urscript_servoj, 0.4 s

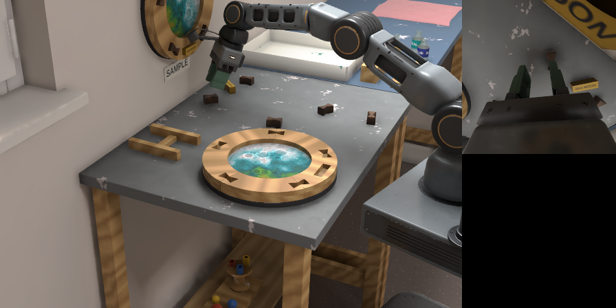R joints -4 57 42 20 69 -59, 715 108 73, 20 33 -92, 85 -53 0, 36. Torso joints 374. Base. Camera -475 1318 749, 60 -64 -47, -73 -68 -1
servoj([-0.0742, 0.9871, 0.7307, 0.3412, 1.2088, -1.0299])
rq_move(158)
set_torso([0.374])
set_base([0.000, 0.000, 0.0000])

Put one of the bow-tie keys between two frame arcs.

servoj([-0.0508, 1.1357, 0.5068, 0.3415, 1.2723, -1.0135])
set_base([0.000, 0.000, 0.0004])
